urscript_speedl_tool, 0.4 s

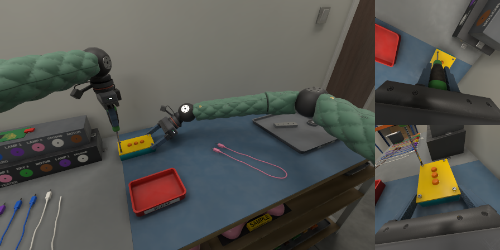R -184 454 645, -81 47 -35, -39 0 92, 100. L -286 304 560, 0 100 0, -59 0 81, 29. Base. Camera 487, -2 51 86, 100 4 0

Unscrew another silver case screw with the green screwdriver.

speedl(in_tool([-0.001, 0.001, 0.001, 0.00, 0.00, 0.00]), a=5) # right
rq_move(52) # right
speedl(in_tool([0.002, -0.005, -0.015, 0.00, -0.01, 1.35]), a=5) # left
rq_move(231) # left
set_base([0.000, 0.000, 0.000])
